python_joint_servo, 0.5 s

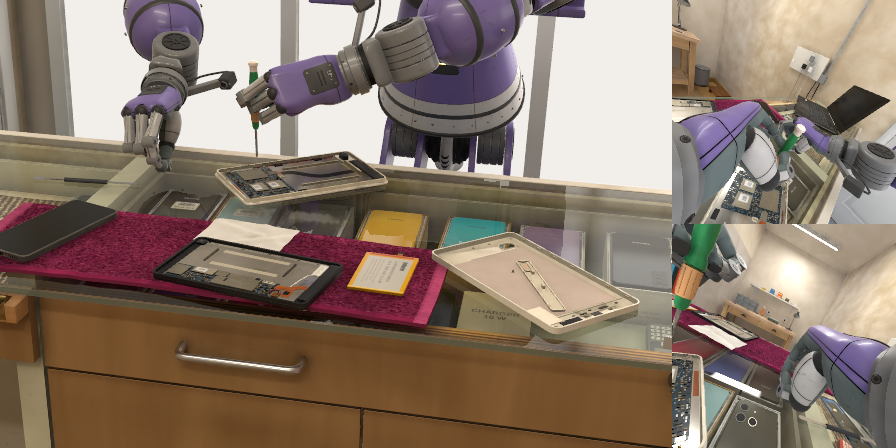R joints 121 60 -114 90 1 -21 108, 690 -307 32, 55 15 -82, 83 -5 55, 0, tips 17 40 106, 19 53 108, 7 44 71, -10 41 63. L joints 126 2 -120 51 10 31 162, 616 -199 117, -37 -76 -52, -88 47 -6, 2, tips 18 -34 106, 18 -57 108, 6 -45 65, -10 -43 57. Torso joints 420. Camera 1964 187 538, -90 -18 -39, -20 98 2
right.servo_j([2.111, 1.052, -1.995, 1.564, 0.024, -0.374, 1.888])
right.gripper.move(0.000)
right.move_thumb(0.017, 0.040, 0.106)
right.move_index(0.019, 0.053, 0.108)
right.move_middle(0.007, 0.044, 0.071)
right.move_ring(-0.010, 0.041, 0.063)
left.servo_j([2.200, 0.029, -2.094, 0.887, 0.177, 0.549, 2.830])
left.gripper.move(0.002)
left.move_thumb(0.018, -0.034, 0.106)
left.move_index(0.018, -0.057, 0.108)
left.move_middle(0.006, -0.045, 0.065)
left.move_ring(-0.010, -0.043, 0.057)
torso.move(0.420)

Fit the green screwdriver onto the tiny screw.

right.move_thumb(0.017, 0.042, 0.106)
right.move_index(0.019, 0.051, 0.107)
left.servo_j([2.132, 0.014, -2.049, 0.991, 0.299, 0.346, 2.971])
left.gripper.move(0.000)
left.move_thumb(0.018, -0.036, 0.105)
left.move_index(0.019, -0.053, 0.105)
left.move_ring(-0.010, -0.043, 0.058)
